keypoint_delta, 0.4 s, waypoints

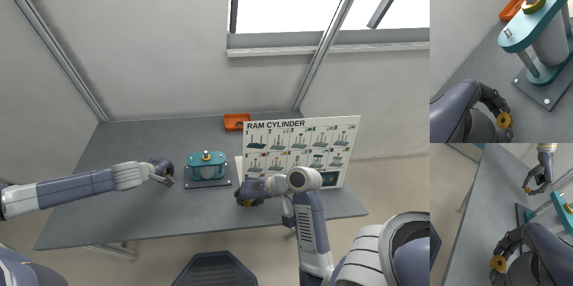R 118 596 216, 0 100 0, -97 0 25, 20, tips 16 29 124, 24 64 125, 6 64 125, -10 42 56, -22 42 51. L -191 596 318, 0 100 0, -24 0 -97, 20, tips 15 -29 124, 25 -63 126, 6 -64 125, -10 -42 56, -22 -41 51. Base. Head -5 50. Camera 648, 0 77 64, 100 0 0

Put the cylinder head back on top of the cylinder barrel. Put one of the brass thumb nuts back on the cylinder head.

R500500501486501502515501494t501516496i499492498m500492498r500502499l500500500 L515442506513500514485500486t503482495i498510497m500506497r500498499l500500500 B500500500
